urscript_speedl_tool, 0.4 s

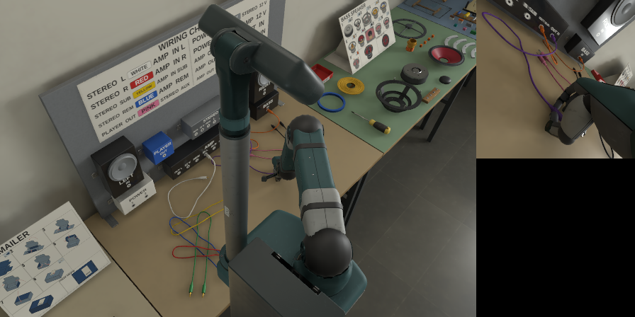R 157 1330 1016, 1 100 8, -7 -8 99, 2, tips 18 34 106, 18 57 108, 7 44 70. Base. Camera 1326, 0 77 64, 100 0 0

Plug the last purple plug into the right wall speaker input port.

speedl(in_tool([-0.003, 0.001, 0.001, 0.00, -0.34, -0.47]), a=5)
rq_move(253)
set_thumb([0.000, 0.000, 0.000])
set_index([0.000, 0.000, 0.000])
set_middle([0.000, 0.000, 0.000])
set_base([0.000, 0.000, 0.000])
